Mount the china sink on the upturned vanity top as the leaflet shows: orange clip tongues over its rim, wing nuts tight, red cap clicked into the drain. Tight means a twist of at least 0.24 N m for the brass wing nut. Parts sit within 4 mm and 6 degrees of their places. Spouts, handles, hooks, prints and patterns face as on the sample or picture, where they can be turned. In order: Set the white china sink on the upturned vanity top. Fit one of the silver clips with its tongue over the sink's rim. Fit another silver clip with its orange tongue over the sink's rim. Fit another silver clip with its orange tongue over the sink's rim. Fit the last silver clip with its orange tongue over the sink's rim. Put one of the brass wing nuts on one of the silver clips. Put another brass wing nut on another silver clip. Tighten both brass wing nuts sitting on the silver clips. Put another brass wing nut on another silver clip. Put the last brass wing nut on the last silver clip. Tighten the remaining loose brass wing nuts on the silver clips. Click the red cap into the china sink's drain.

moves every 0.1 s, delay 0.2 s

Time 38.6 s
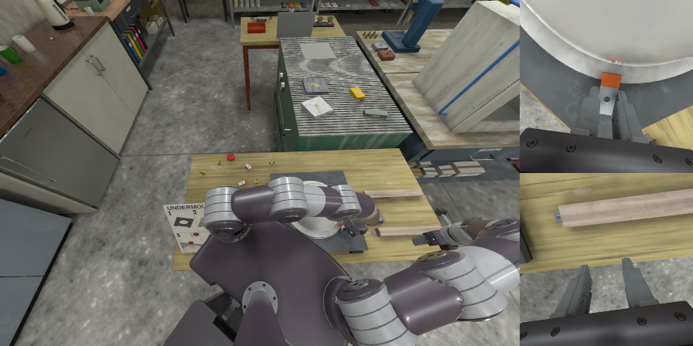C560 R671700277499600500599501511042e626591260 L602718294500600500568500574021e552612290 E534560

L499508500
L498510500
L498509500
hold
hold
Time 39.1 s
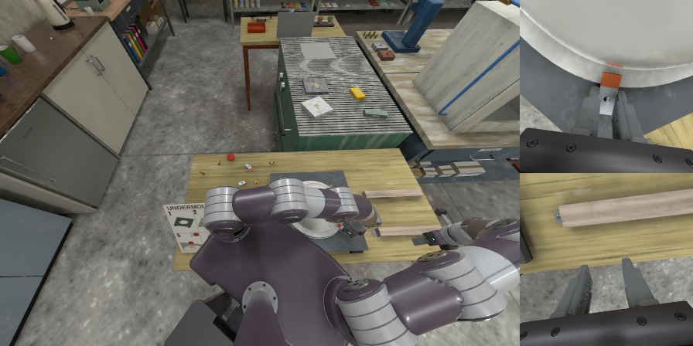C560 R671700277499600500599501511042e627591260 L603722294500600500568500574021e552616290 E534560

L498500500500500500514
hold
hold
hold
L499497499
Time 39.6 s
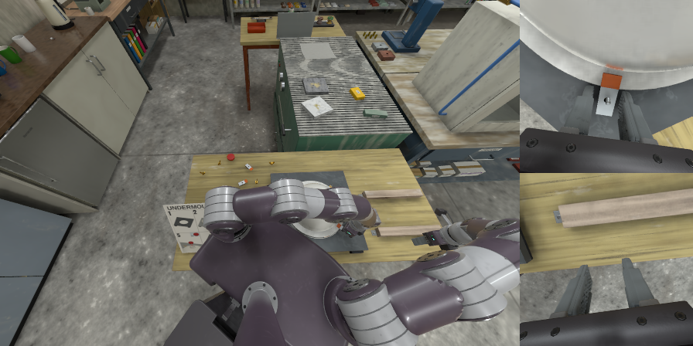C560 R671700277499600500599501511042e626591260 L602723294500600500568500574035e552617290 E534560

L499492499
L499484500
L498473500
L498463500
L498458500
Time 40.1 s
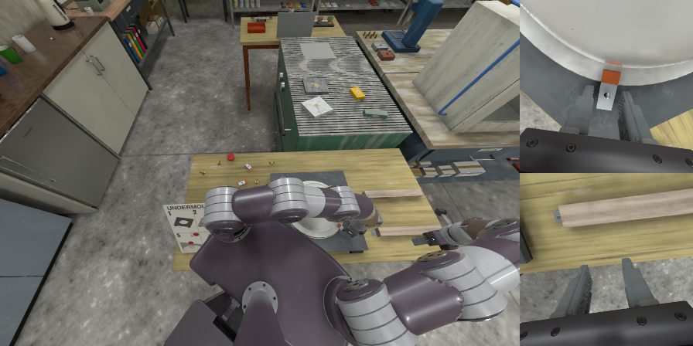C560 R671700277499600500599501511042e626591260 L603720294500600500568500574035e552614290 E534560

L495458500500500500503
L482462502
L467465505
L456469509500501501500
L451471511
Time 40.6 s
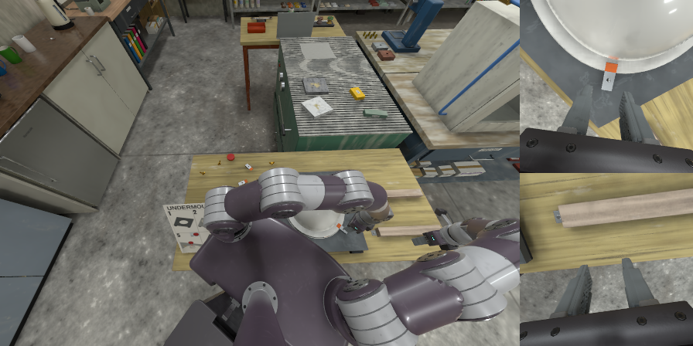C560 R670700277499600500599501511042e626591260 L598699295501600501568499574038e549594290 E534560

L450477515500501501500
L449482519
L448485522500501501500
L448486524
L450489526
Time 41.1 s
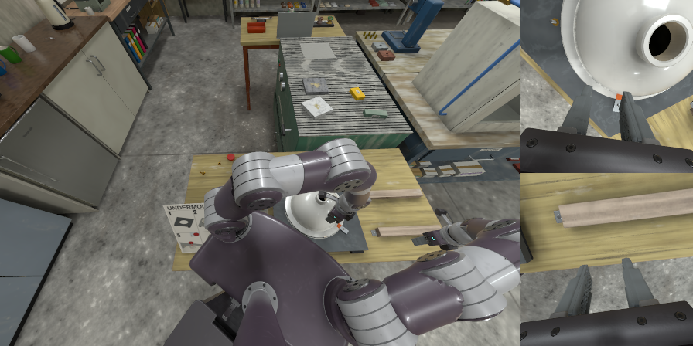C560 R671700277499600500599501511042e627591260 L574687303501600500569499573038e537572295 E534560

L452492529500501501500
L454496533
L456498537
Re500500500 L457500539e476497525
L458500539
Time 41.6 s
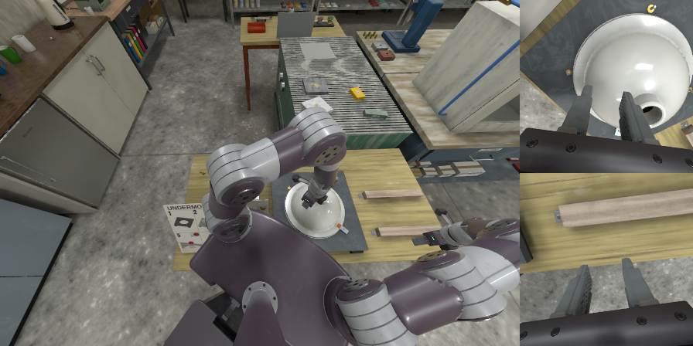C560 R671700277499600500599501511042e627591260 L551683318501600500570500572038e524562304 E534560

L458502539501501501500
L459505540
L462508542
L464510544501501500500
L464512544
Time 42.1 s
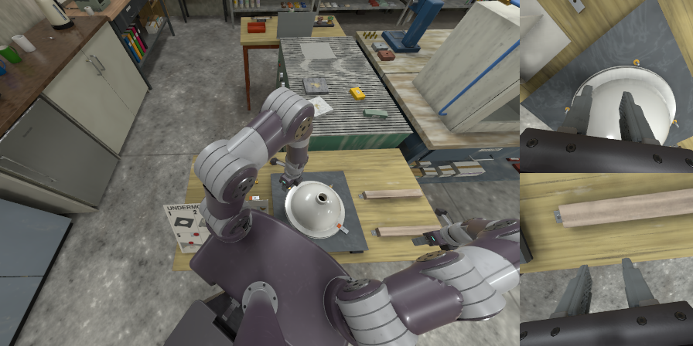C560 R671700277499600500599501511042e627591260 L530685338501600500570500571038e512562318 E534560

L464512544
L464514543501501501500
L464516543
L464519541
L465521541
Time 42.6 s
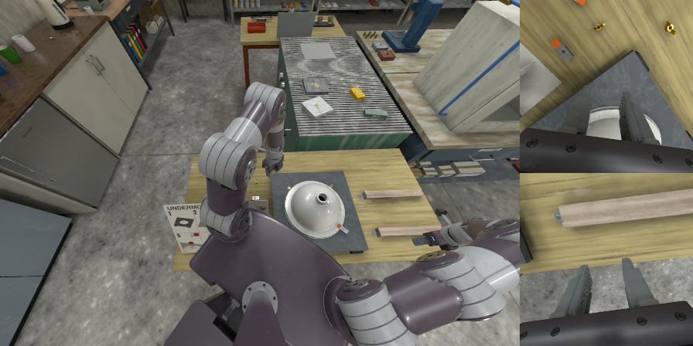C560 R671700277499600500599501511042e627591259 L515690358501600500571500570038e501568333 E534560

L465523540
L465524539501501500500
L466528537
L467531534501501501500
L469533530
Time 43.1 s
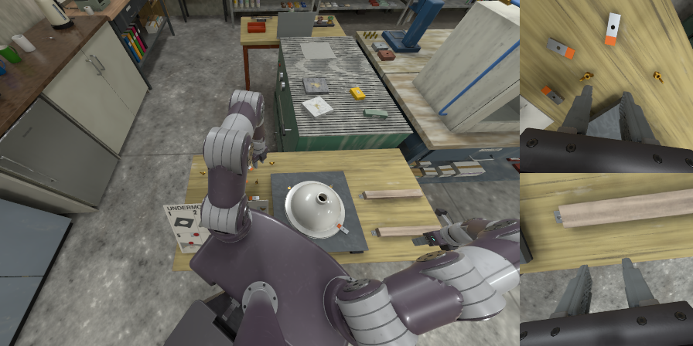C560 R671700277499600500599501511042e627591259 L497702378501600499572500569038e490582347 E534560

L472533526
L479526519
L486517511
L493507505
L497502502501501500500
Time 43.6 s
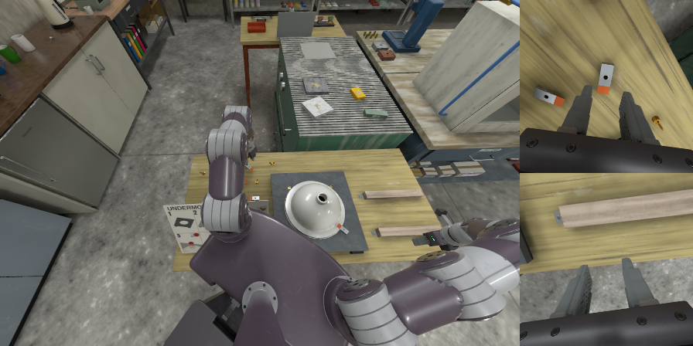C561 R671700277499600500599501511042e627591259 L483718393500600499573500569038e481601355 E534560

hold
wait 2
L499499499
L499501499500499500500
L498505498
L498512498500498500500
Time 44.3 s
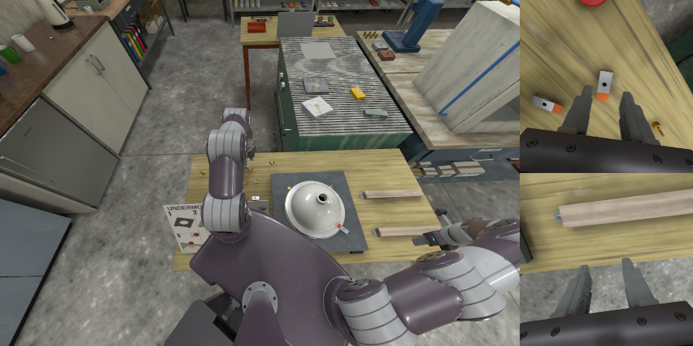C560 R671700277499600500599501511042e627591259 L482720394500600500573500568038e480603356 E534560

L498518499
L499523499
L499524499
L500522499
L500517499501500500500
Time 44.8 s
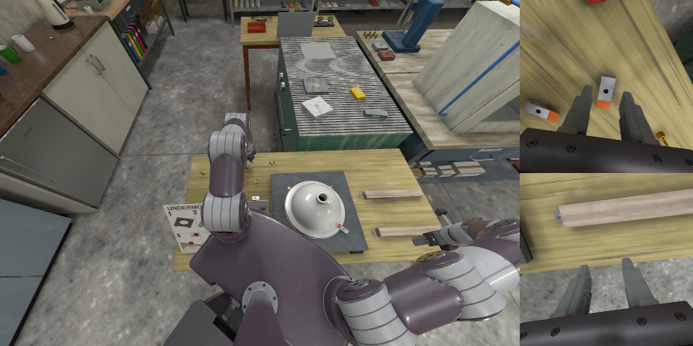C560 R671700277499600500599501511042e627591259 L481727394500600499572500570038e480610357 E534560

L499510499
L499503500
hold
hold
hold
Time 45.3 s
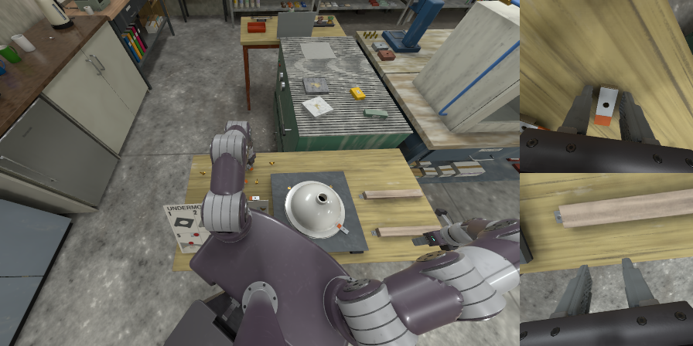C560 R671700277499600500599501511042e627591259 L481735394500600500572500570038e480618357 E534560

hold
L500500499
hold
L500499499
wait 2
L500499499500500500462
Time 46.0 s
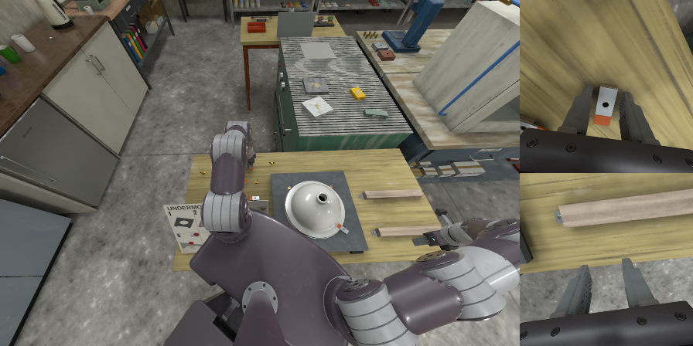C560 R671700277499600500599501511042e627591259 L481735394500600500572500570038e480618357 E534560

hold
hold
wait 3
L499493499
L500485499
L506476495
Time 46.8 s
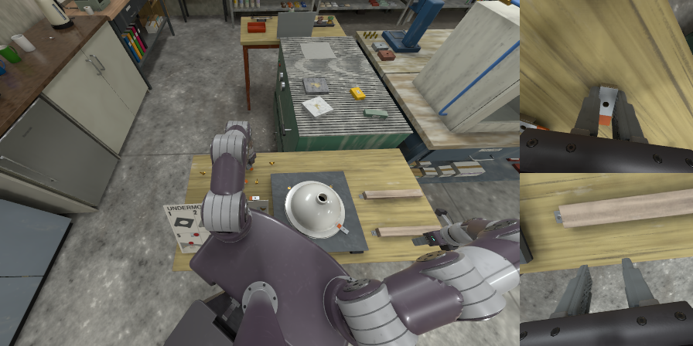C560 R671700277499600500599501511042e627591259 L482735394500600500572500570021e480618357 E534560

L514471489
L526471480500499500500
L537476473
L542480469499499500500
L543482469499499499500
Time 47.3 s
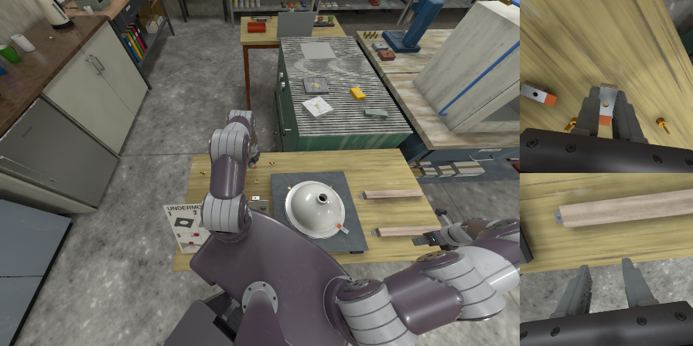C561 R671700277499600500599501511042e628591259 L487724390500600501571499570021e484605355 E534560

L544484468499499499500
L544486468499499499500
L544487468499499499500
L544488468499498499500
L544490467
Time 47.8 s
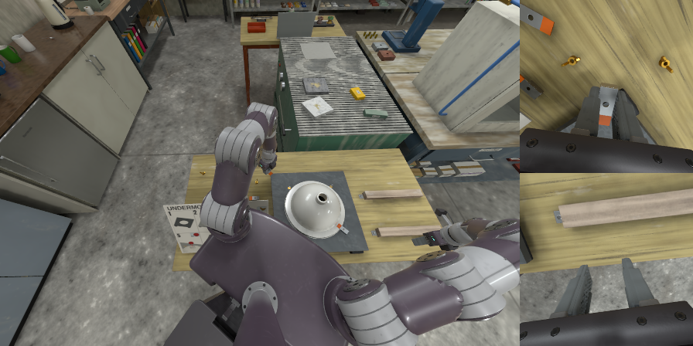C560 R671700277499600500599501511042e627591259 L509715374500600501570500572021e500593348 E534560

L544492467499499500500
L543495469500499500500
L540500471
L528510480499499499500
L514518489
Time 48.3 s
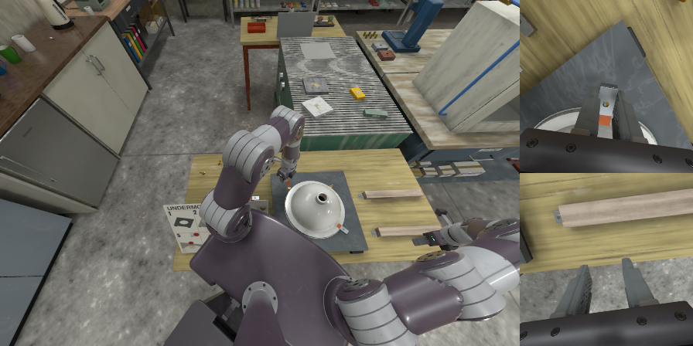C560 R671700277499600500599501511042e627591259 L532710359499600501568500573021e516588337 E534560

L503518496
L500512499
L499506500
hold
hold
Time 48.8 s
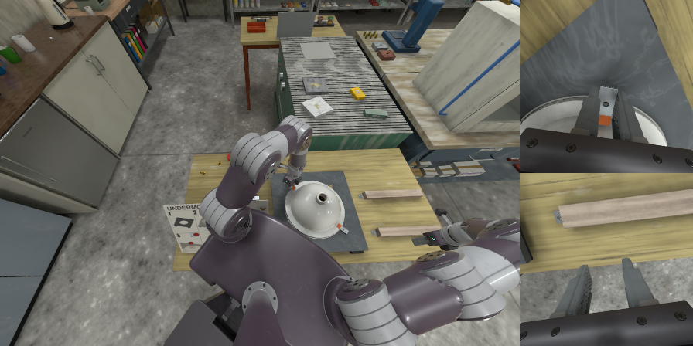C560 R671700277499600500599501511042e627591259 L540717353500600500567500574021e523594334 E534560

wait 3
L498499500
L498499500
hold
hold
L498501500
